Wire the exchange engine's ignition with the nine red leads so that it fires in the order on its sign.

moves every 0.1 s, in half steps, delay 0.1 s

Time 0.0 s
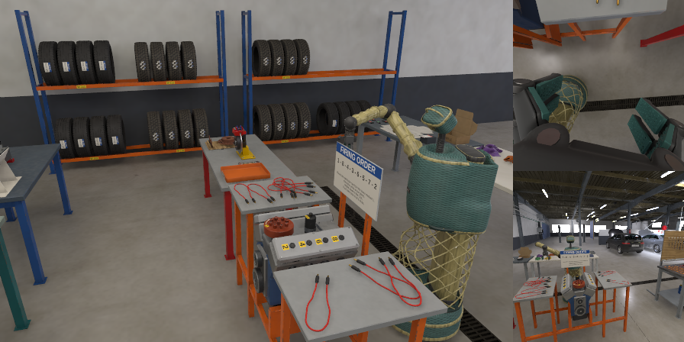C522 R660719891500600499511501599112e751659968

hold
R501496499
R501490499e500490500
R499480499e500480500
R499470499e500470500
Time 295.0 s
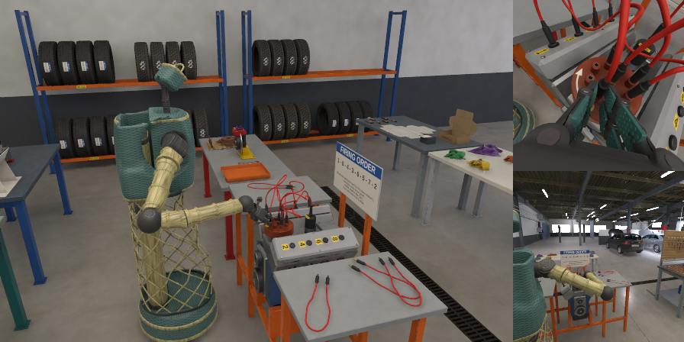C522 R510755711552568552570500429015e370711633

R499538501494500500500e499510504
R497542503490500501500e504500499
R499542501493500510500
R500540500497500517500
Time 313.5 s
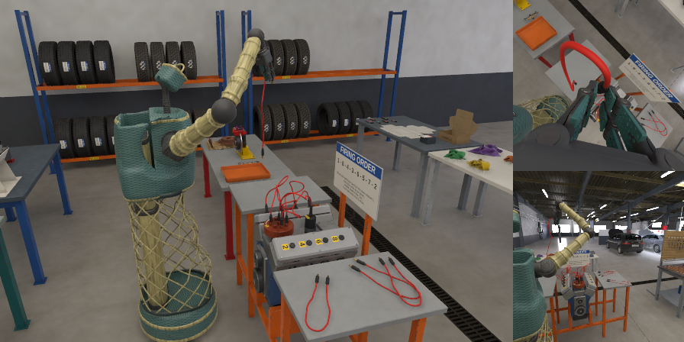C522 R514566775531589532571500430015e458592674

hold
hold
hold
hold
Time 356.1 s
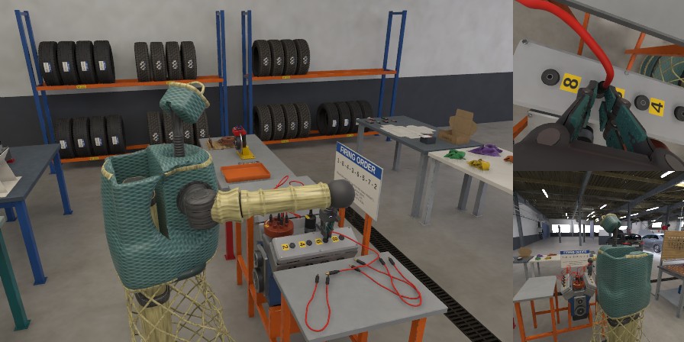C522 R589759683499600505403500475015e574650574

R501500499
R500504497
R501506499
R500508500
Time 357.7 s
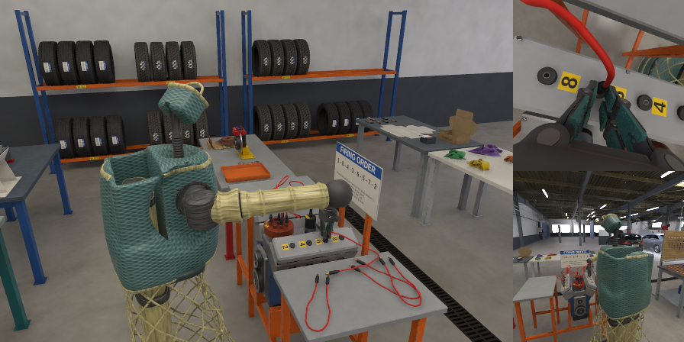C522 R588761684499600501403499475015e573652578

R493532515506504494500
R494532517501502499500
R496532515501498504500
R498532516504496510500
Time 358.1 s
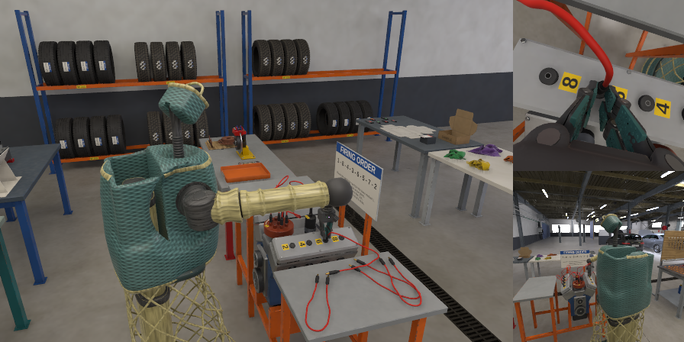C522 R588761684502600500403502476015e573650580

R500530514507496510500
R498530513511498506500
R497530511514500500500
R494530511513502496500
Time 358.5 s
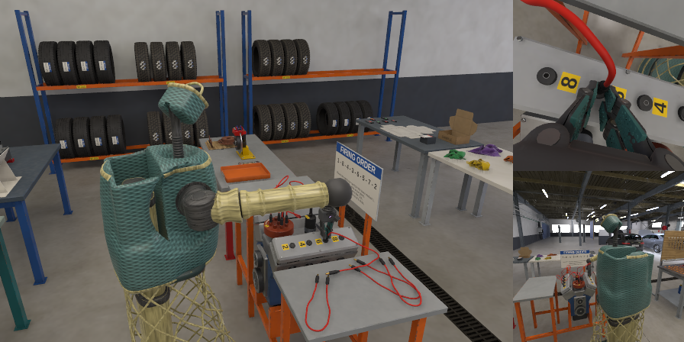C522 R588761685499600499403498475015e573652580

R491530514506502494500e501516499
R494530517501500499500e501522510
R496528515501498504500e501524513
R498518510
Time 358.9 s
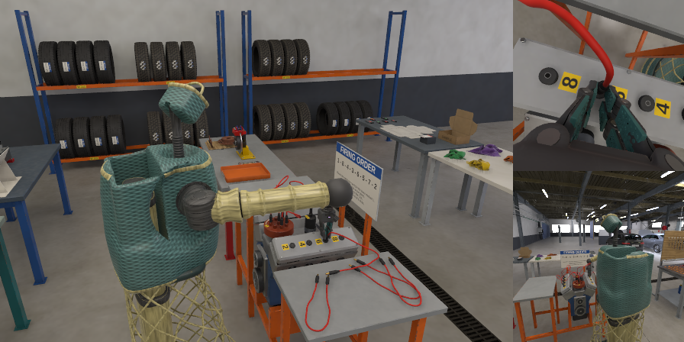C522 R588761685501600499403501476015e573651580

R501508501508498503500
R500500497
R501494496506500503500
R501494496
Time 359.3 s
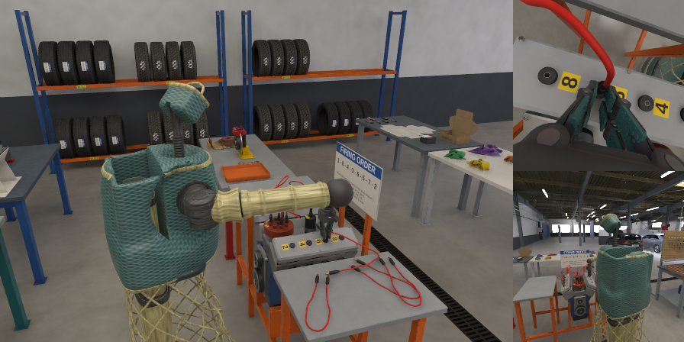C522 R588761684500600502403500475015e574651578

R501494496
hold
hold
R503494494500500500513
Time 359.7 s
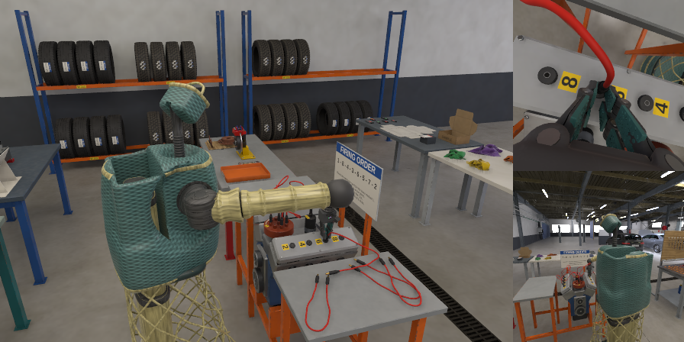C522 R588761684499600503403500475015e574651576

hold
R500494497
R497500503
hold
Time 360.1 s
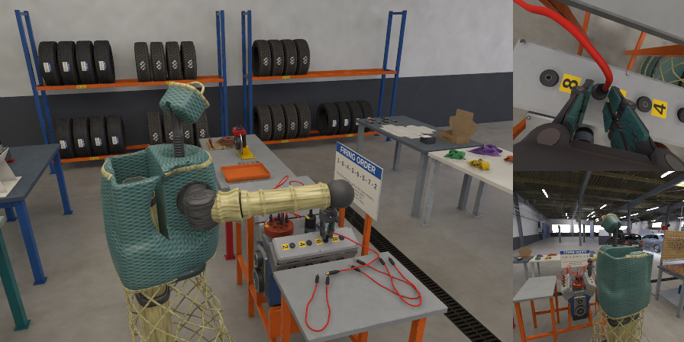C522 R589760683499600503403500475028e574651576

hold
hold
hold
R500490500
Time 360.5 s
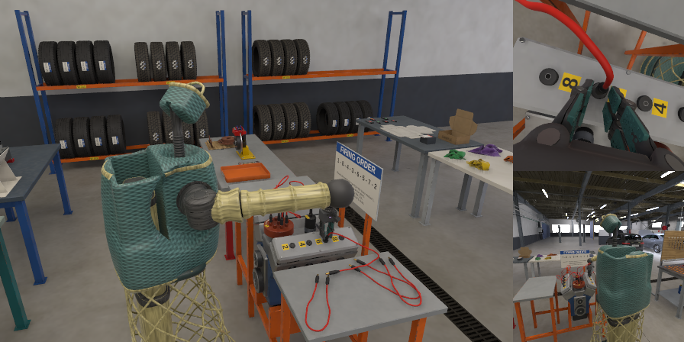C522 R589761684499600503403500475028e574651576

R500480500
R499462499e500488489
R499444496500496503500
R502422493501490507500
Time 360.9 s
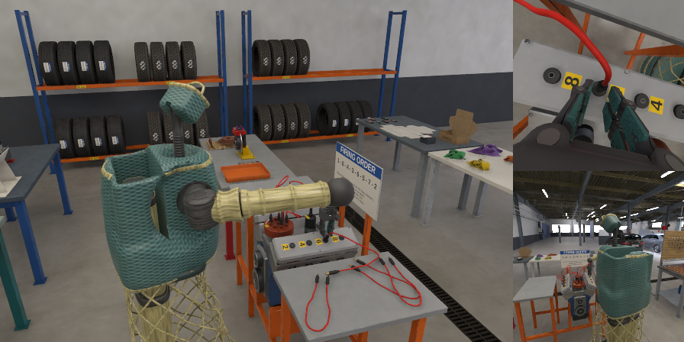C522 R588755683499600503403500475028e573647573

R500404492501484513500e496466467
R499392484503476520500e498478463
R500386480502468525500e496480459
R500386477505462528500e498488466
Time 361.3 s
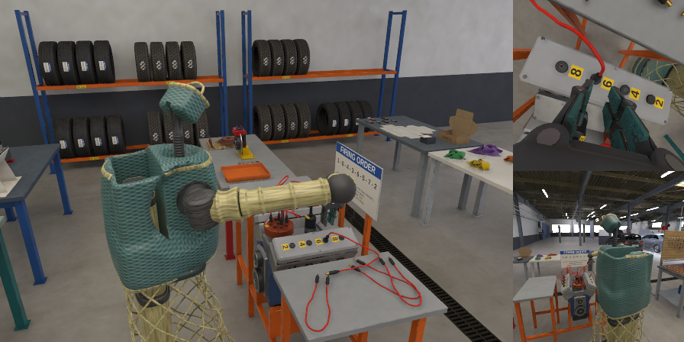C522 R588737681490599504407492464028e573642568

R499394473505460531500e498492472
R499414456507460533500e500506469
R500440439509460533500e502518462
R501472418512460536500e501536443
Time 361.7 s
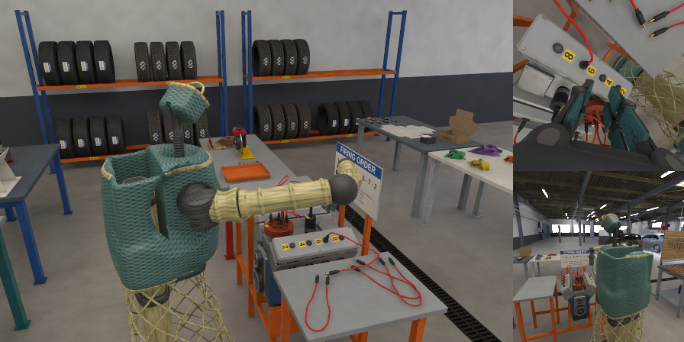C522 R588713673465594503428475436028e573641558

R503504402515462536500e500548434
R503532394518464536500e498562429
R502550398519466534500e495564435
R500568405522466534500e494572445
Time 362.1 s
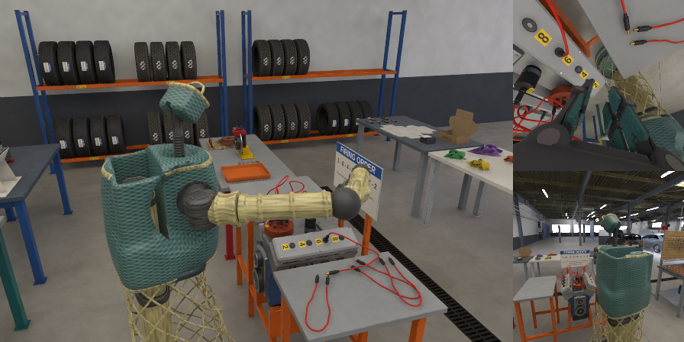C522 R589713655445584501452470418028e572649546

R500578411525468534500
R501588415528470534500e492582463
R500590422526472533500e491582473
R500592428525474532500e493580490
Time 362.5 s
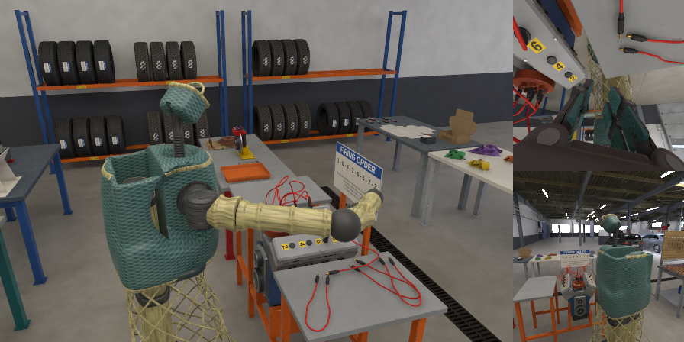C522 R589729636426567501480479404028e571665536

R500588439522476529500e496556504
R498582455519480523500e501534518
R498576469515486516500
R499560484510492510500e502522523
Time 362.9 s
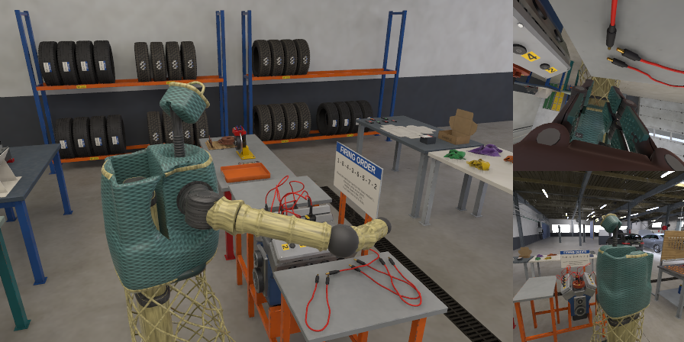C522 R589748622413550497500494400028e570678536

R499548493504494504500e504506524
R499530501501496501500e504500521
R499516501
R500508500500500500500
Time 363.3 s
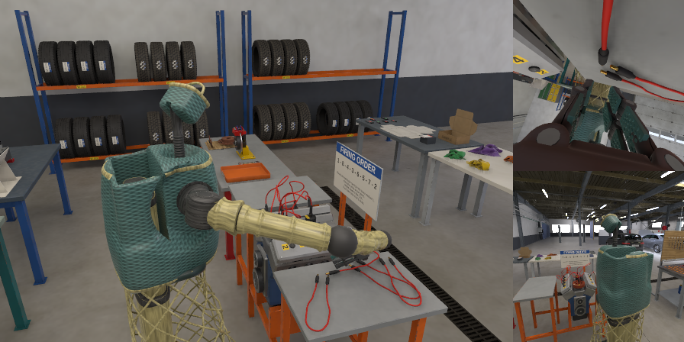C522 R589759620411545496505500400028e570681540

hold
hold
hold
hold
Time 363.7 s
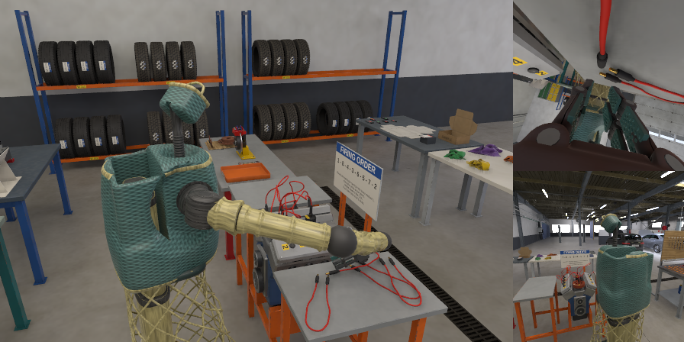C522 R589760619411545496505500400028e570682541

hold
R497508503500496497500
R497516506502492493500
R496528513502488490500
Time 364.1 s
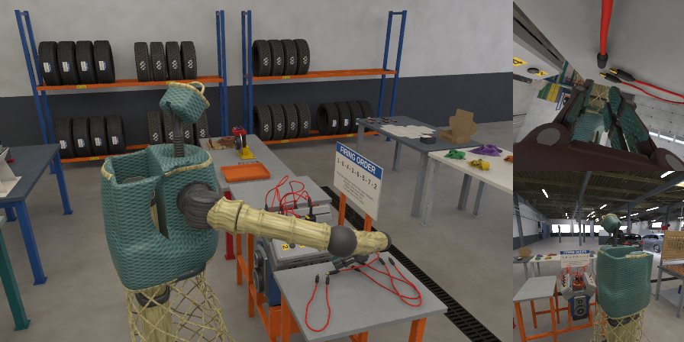C522 R589760620411546495506500400028e570682541

R496538515502486487500
R494540511500488489500
R496532507500492492500e500512511
R499522504501496496500
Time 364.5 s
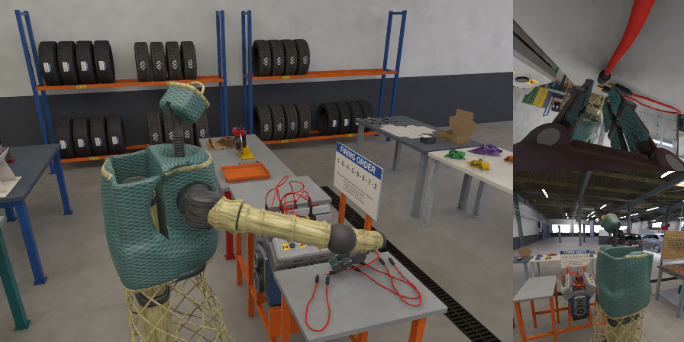C522 R588768622416553487515500401028e571682546

R500510500
R500504500
hold
hold
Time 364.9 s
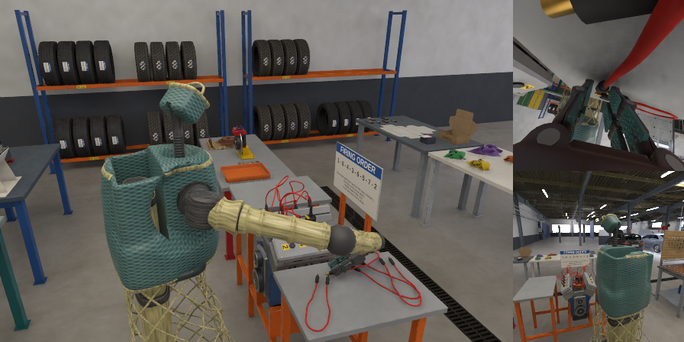C522 R588771622417554486516500401028e571684547

hold
R500500500500500500472
hold
hold
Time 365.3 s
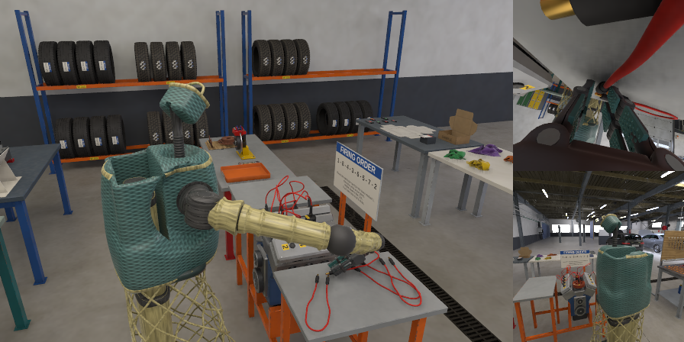C522 R588771622417554486516500401016e571684547

hold
hold
hold
R499490501
R499478501501498499500
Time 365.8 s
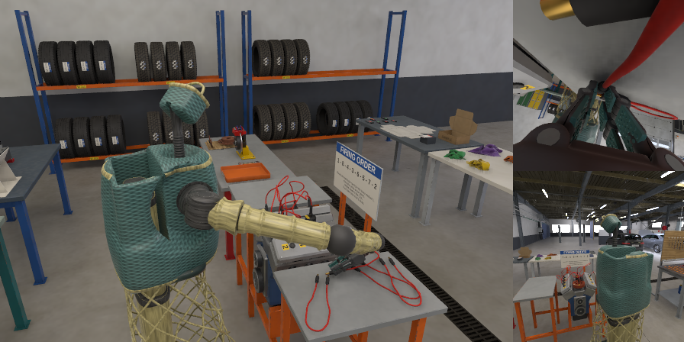C522 R588771622417554486516500401015e571684547

R499460504507496499500
R498442507513492499500
R497428514520488497500e500470477
R495418521528482498500e499472476
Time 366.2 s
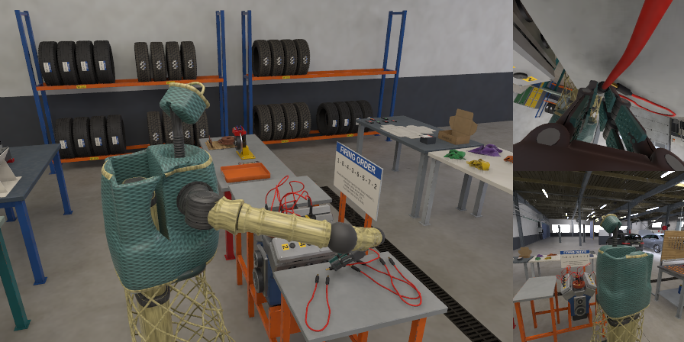C522 R588761623418556486521507402015e571678543

R494414525535478499500e499470479
R491410531541474499500e499468482
R492408535544472496500e500470486
R492410535544470496500e499472487
